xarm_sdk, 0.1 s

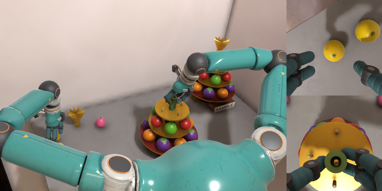R 442 -74 247, 36 10 -93, 29 -96 0, 17, tips 0 -17 144, 12 18 146, -12 16 146. L 493 387 90, 0 0 -100, 93 -37 0, 55, tips 0 36 145, 12 -35 146, -12 -35 146. Base. Camera -392 331 967, 75 -25 -61, -27 -96 6
right.set_servo_cartesian([441.8, -74.2, 246.5, 179.7, -22.1, 16.9])
right.set_gripper_position(113)
right.move_thumb(0.0, -16.7, 144.5)
right.move_index(11.5, 18.0, 146.3)
right.move_middle(-11.5, 16.4, 145.6)
left.set_servo_cartesian([493.0, 387.2, 90.4, 179.9, 0.1, 68.1])
left.set_gripper_position(368)
left.move_thumb(0.0, 36.3, 145.2)
left.move_index(11.5, -35.5, 146.4)
left.move_middle(-11.5, -35.2, 146.4)
base.move(0.0, 0.0, 0.0)

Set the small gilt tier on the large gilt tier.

right.set_servo_cartesian([441.8, -74.2, 245.5, 179.7, -22.1, 16.9])
right.set_gripper_position(14)
right.move_thumb(0.0, -2.7, 138.5)
right.move_index(11.5, 4.0, 141.3)
right.move_middle(-11.5, 5.4, 141.6)
left.set_servo_cartesian([493.0, 387.2, 78.4, 180.0, 0.1, 68.1])
left.set_gripper_position(369)
left.move_thumb(0.0, 35.9, 145.3)
left.move_index(11.5, -35.1, 146.4)
left.move_middle(-11.5, -34.9, 146.5)
